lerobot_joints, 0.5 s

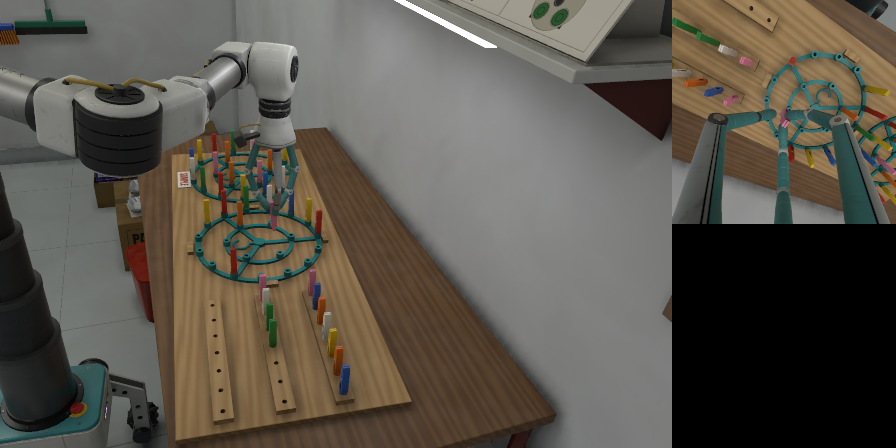R joints 81 37 -87 103 82 -90 -25, 585 -136 171, 0 0 -100, 0 100 0, 16, tips 0 -20 199, 11 5 199, -10 4 199. Torso joints 490. Base. Camera 436 -1111 769, 24 81 -54, 97 -24 7
{"j1.pos": 81.4, "j2.pos": 37.5, "j3.pos": -86.9, "j4.pos": 102.6, "j5.pos": 82.5, "j6.pos": -89.7, "j7.pos": -24.8, "grip.pos": 9, "thumb_x.pos": 0.0, "thumb_y.pos": -20.0, "thumb_z.pos": 199.0, "index_x.pos": 11.1, "index_y.pos": 4.7, "index_z.pos": 199.0, "middle_x.pos": -10.0, "middle_y.pos": 3.9, "middle_z.pos": 198.6, "t1.pos": 490.2, "forward.pos": 0.0, "left.pos": 0.0, "turn_left.pos": 0.0}

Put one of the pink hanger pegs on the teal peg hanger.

{"j1.pos": 81.8, "j2.pos": 21.2, "j3.pos": -87.5, "j4.pos": 92.9, "j5.pos": 81.7, "j6.pos": -90.0, "j7.pos": -18.8, "grip.pos": 0, "thumb_x.pos": 0.0, "thumb_y.pos": -20.0, "thumb_z.pos": 198.9, "index_x.pos": 5.1, "index_y.pos": 3.9, "index_z.pos": 197.6, "middle_x.pos": -3.0, "middle_y.pos": 3.0, "middle_z.pos": 196.7, "t1.pos": 490.1, "forward.pos": 0.2, "left.pos": -0.2, "turn_left.pos": 0.0}
